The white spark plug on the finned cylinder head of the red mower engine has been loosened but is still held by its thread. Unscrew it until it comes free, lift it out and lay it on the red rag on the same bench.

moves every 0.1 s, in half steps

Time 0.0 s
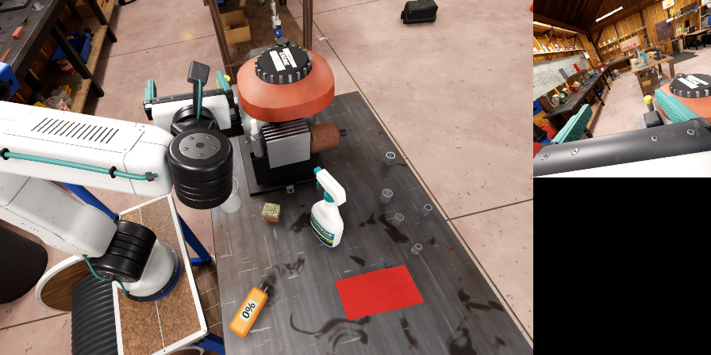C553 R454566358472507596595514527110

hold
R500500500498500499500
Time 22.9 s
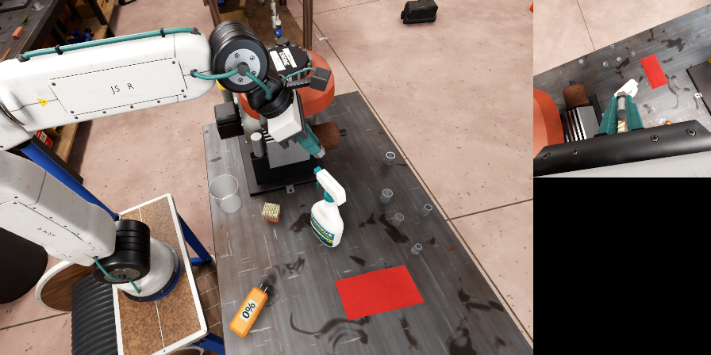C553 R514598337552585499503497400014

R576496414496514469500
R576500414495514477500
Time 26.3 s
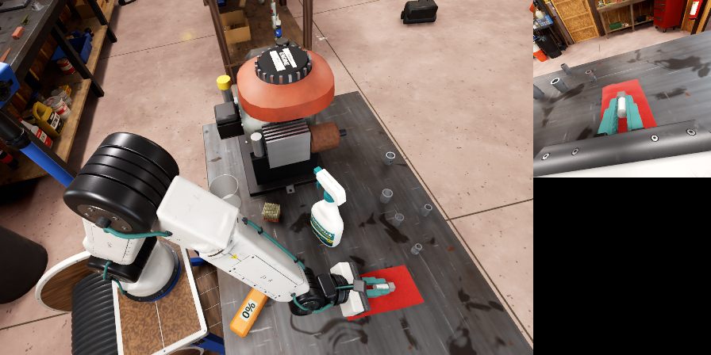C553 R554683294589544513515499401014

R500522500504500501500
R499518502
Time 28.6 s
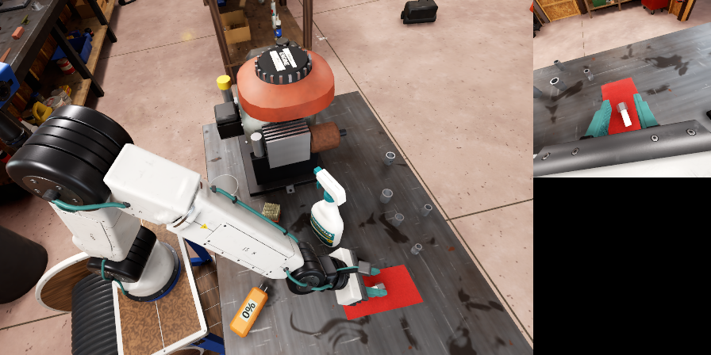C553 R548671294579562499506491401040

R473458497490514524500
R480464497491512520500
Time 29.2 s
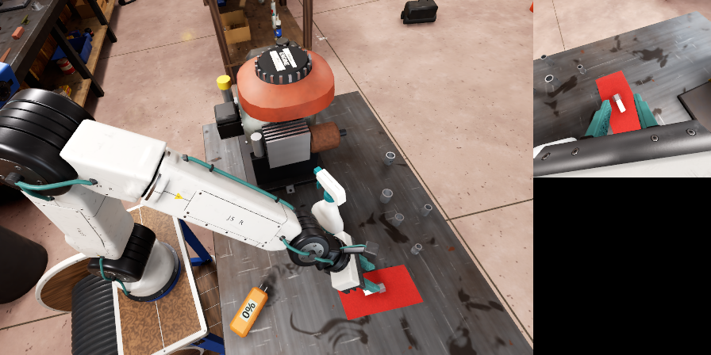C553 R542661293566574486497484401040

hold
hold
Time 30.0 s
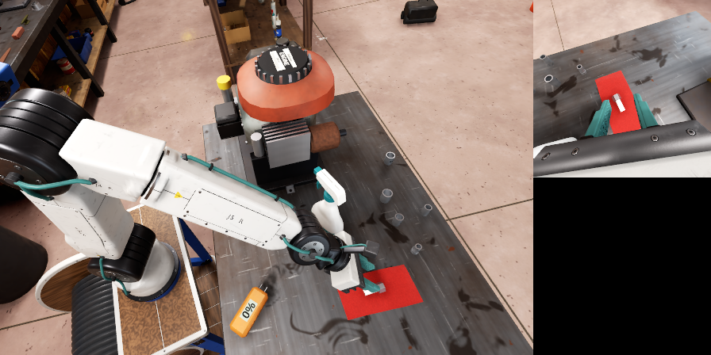C553 R542661293566574486497484401040

done
